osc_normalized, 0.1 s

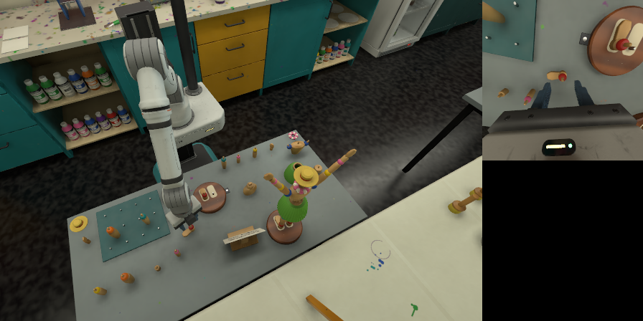R 549 -160 797, 0 0 -100, -20 98 0, 47. Base. Camera 924 -171 1662, -49 30 -82, 51 86 1

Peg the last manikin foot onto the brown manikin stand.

[0.001, 0.000, -0.063, 0.007, 0.003, -0.005, 0.15, 0.000, 0.000, 0.000]
